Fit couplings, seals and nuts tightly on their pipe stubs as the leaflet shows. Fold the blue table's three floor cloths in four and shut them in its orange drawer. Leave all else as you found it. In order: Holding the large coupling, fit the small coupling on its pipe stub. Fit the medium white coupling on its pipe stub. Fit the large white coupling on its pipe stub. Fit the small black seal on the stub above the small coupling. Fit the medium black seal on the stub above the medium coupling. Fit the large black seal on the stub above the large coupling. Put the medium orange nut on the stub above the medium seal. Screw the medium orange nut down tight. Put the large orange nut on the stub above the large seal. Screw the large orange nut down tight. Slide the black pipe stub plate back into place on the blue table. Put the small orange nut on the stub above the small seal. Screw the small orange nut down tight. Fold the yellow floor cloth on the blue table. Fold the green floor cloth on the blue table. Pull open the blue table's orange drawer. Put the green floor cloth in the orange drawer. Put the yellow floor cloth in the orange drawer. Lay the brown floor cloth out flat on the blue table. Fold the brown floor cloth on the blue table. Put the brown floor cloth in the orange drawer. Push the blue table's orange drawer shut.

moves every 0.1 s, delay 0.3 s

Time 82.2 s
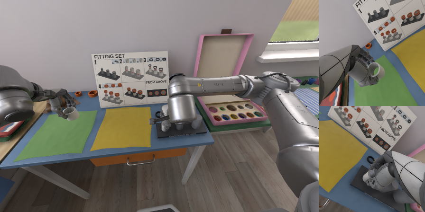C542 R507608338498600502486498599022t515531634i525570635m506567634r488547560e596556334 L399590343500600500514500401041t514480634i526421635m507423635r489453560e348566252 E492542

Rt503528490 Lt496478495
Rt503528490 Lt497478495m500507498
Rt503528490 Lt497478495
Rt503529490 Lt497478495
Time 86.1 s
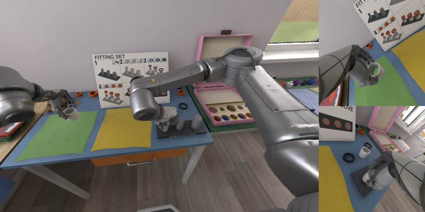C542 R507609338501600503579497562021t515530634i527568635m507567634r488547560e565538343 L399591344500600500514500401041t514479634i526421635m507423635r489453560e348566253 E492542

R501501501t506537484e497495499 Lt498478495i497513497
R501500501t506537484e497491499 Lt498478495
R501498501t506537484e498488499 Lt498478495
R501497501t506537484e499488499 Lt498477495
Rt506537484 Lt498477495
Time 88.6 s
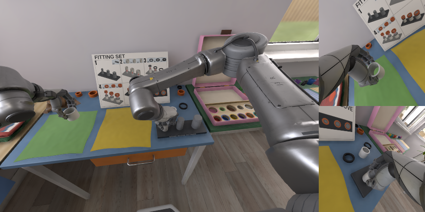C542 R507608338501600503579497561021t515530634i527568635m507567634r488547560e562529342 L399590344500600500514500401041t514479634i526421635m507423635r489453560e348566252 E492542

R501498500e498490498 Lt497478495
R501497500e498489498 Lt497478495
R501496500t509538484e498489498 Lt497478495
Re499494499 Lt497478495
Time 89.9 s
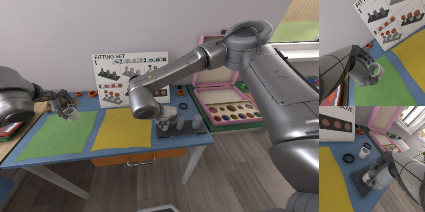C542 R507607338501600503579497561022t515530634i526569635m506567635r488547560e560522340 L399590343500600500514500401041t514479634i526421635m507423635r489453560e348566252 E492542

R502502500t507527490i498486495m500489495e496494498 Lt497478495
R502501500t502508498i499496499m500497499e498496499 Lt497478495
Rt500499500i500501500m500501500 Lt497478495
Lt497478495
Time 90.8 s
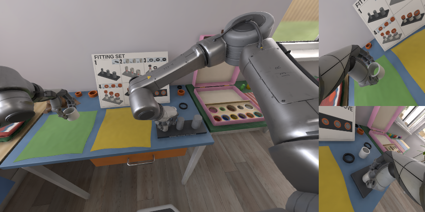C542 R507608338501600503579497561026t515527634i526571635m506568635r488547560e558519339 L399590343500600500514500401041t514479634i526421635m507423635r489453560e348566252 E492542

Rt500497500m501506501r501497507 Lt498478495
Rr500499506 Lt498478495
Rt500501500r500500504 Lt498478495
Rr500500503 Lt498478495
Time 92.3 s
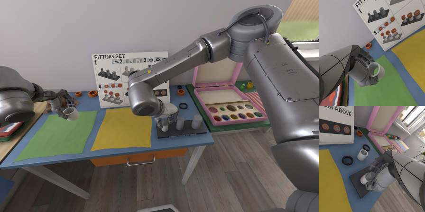C542 R507602338501600503579498561040t514522634i526579635m507579636r489544571e559515338 L399590343500600500514500401041t514479634i526421635m507423635r489453560e348566252 E492542

R505487509500490500500t498491500i500509500m500509500 Lt498478495
R506494513500486500500 Lt498478495
R507498515500484500500 Lt498478495
R507499515500483500500 Lt498478495
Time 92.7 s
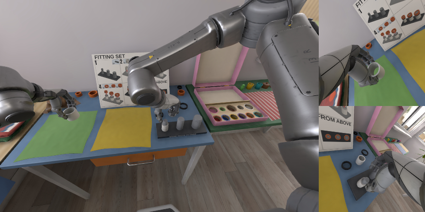C542 R508593340501600503576497565054t513516634i526586635m507586636r489544571e561505334 L399590343500600500514500401041t514479634i526421635m507423635r489453560e348566252 E492542

R508499515500483500500 Lt498478495
R508499515500483500500 Lt498478495
R508499515500483500500 Lt498478495
R507499515500483500500 Lt498478495
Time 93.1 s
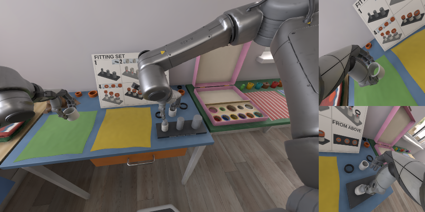C542 R510592346501600502558498581063t512511634i526590635m507590636r489544571e569504332 L399590343500600500514500401041t514479634i526421635m507423635r489453560e348566252 E492542

R507499516500483501500 Lt498478495
R508499516500483501500 Lt498478495
R508499516500483500500 Lt498478495
R508499515500483500500 Lt498478495
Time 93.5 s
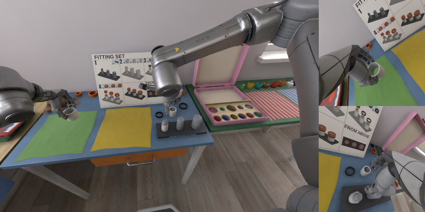C542 R512592353501600502536498593063t512511634i526590635m507590636r489544571e579504330 L399590343500600500514500401041t514479634i526421635m507423635r489453560e348566252 E492542

R507499515500484501500 Lt498478495
R507500514499484501500 Lt498478495
R507502513499483500500 Lt498478495
R506505511500484500500e515507495 Lt498478495
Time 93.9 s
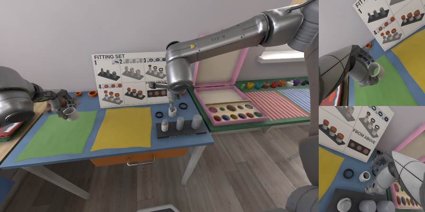C542 R515592360501600501512499599063t512511634i526590635m507590636r489544571e590506327 L399590343500600500514500401041t514479634i526421635m507423635r489453560e348566252 E492542

R505508509500489501500e509508498 Lt498478495
R504511507500494501500e505508501 Lt498478495
R503516505 Lt498478495
R502520502 Lt498478495
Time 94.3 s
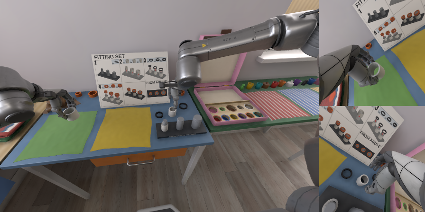C542 R517594365501600500489500599063t512511634i526590635m507590636r489544571e598508324 L399590343500600500514500401041t514479634i526421635m507423635r489453560e348566252 E492542

R501521500 Lt498478495
R500519498 Lt498478495
R500511498 Lt498478495
R501504499 Lt498478495
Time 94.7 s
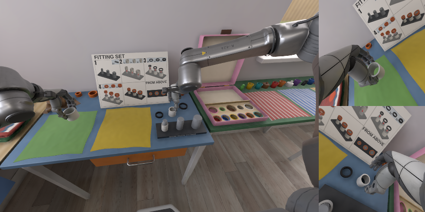C542 R518601367500600500486500599063t512511634i526590635m507591636r489544571e599512325 L399591343500600500514500401041t514479634i526421635m507423635r489453560e348566252 E492542

Lt498478495
Lt498478495
R501500499 Lt498478495i497513497
R501503499 Lt498478495
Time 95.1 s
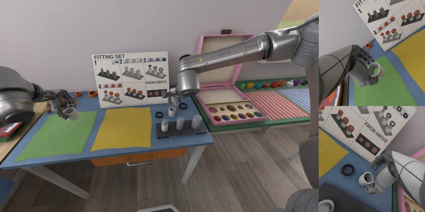C542 R518605367500600500486500599063t512511634i526590635m507591636r489544571e598515327 L399590343500600500514500401041t514479634i526421635m507423635r489453560e348566252 E492542

R501506499 Lt498478495
R500508499 Lt498478495m500508498
R501508499 Lt499477495
R501508499 Lt499477495
R501507499 Lt498477495
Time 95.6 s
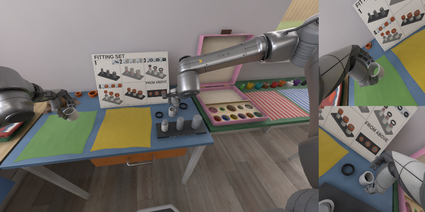C542 R518607367500600500486500599063t512511634i526590635m507591636r489544571e598516327 L399590343500600500514500401041t514479634i525421635m507423635r489453560e348566252 E492542

R501504499 Lt498477495
Lt498477495
Lt498478495
Rt501504500i500498500m500498500 Lt498478495
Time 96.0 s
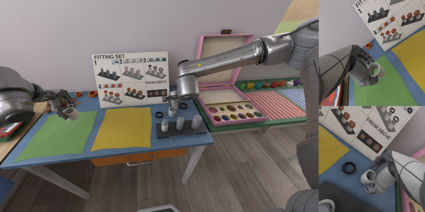C542 R518610367500600500486500599063t512511634i526590635m507591636r489544571e598518329 L399590343500600500514500401041t514479634i525421635m507423635r489453560e348566252 E492542

Rt501507500i500494500m500494500 Lt498478495
Rt502510500i500491500m500491500 Lt498478495
Rt502510500i500490500m500490500 Lt498477495
Rt502510500i500490500m500489500 Lt498477495
Rt501509500i500490500m500489500 Lt498478495
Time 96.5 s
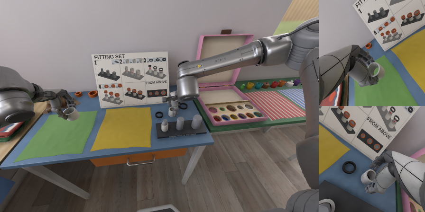C542 R518611367500600500486500599057t513515634i526588635m507588636r489544571e598518329 L399590343500600500514500401041t514479634i525421635m507423635r489453560e348566252 E492542

Rt500498500i499499500m500494500 Lt498478495
Rt501509498i499495499m500496498 Lt498478495
Rt503529491i498488496m499489494r500500497 Lt498478495
Rt505541485i498481494m499484492 Lt498478495
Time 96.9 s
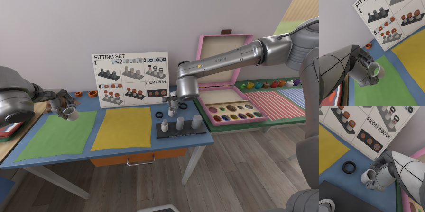C542 R518611367500600500486500599036t514524634i526577636m507576636r489544571e598518329 L399590343500600500514500401041t514479634i525421635m507423635r489453560e348566252 E492542

Rt503532490i498485496m499487495r500500497 Lt498478495
Rt503532490i498483496m500485495r500500497 Lt498477495
Rt503533489m500484495r500500497 Lt498477495
Rt503534488i497482495m500484494r500500497 Lt498478495i499513498
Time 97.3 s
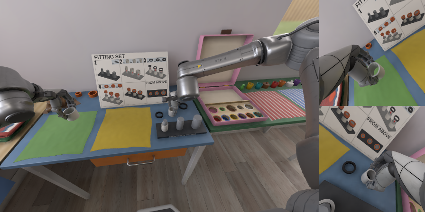C542 R518611367500600500486500599033t515526634i526576635m507575635r489544569e598518329 L399590343500600500514500401041t514479634i525421635m507423635r489453560e348566252 E492542

Rt503535488i497481495m499483494r500501497 Lt498478495
Rt503536487i497481494m499483493r500501497 Lt498478495
Rt504536487i497480494r500501497 Lt497482496i498511498m500506498
Rt504536486r500501498 Lt496486497i498509498m500504498
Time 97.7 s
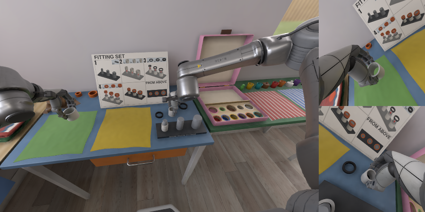C542 R518611367500600500486500599033t515526634i526576636m507575635r489544565e598518329 L399590343500600500514500401041t514479634i526421635m507423635r489453560e348566252 E492542

Rt503536486 Lt496486498m500504499
Rt503536487r500502499 Lt497485497
Rt503536487 Lt497481496i499511498m500507498
Rt503536487 Lt498477495i498513498m500508498
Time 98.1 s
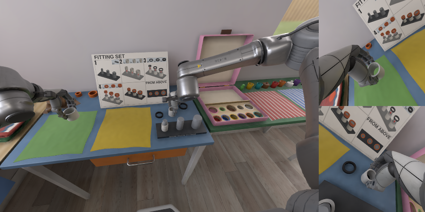C542 R518611367500600500486500599033t515526634i526576635m507574635r489545561e598518329 L399590343500600500514500401042t514480634i526421636m507423635r489453560e348566252 E492542

Rt503536487 Lt498476494i498513497m500509497
Rt503536487 Lt498477495
Rt503536487 Lt497482496i498511497m500506498
Rt503536487 Lt497480496i498512498m500507498
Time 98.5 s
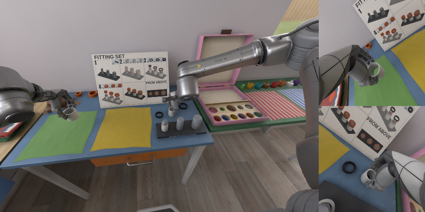C542 R518611367500600500486500599033t515526634i526576635m507574635r489547560e598518329 L399590343500600500514500401041t514480634i526421636m507423635r489453560e348566252 E492542

Rt503536487 Lt497479495i498512497
R500497499t503536487 Lt498477494i498514497m500508497
R500486499t503536487 Lt497477495
R501474499t503536487 Lt497477494
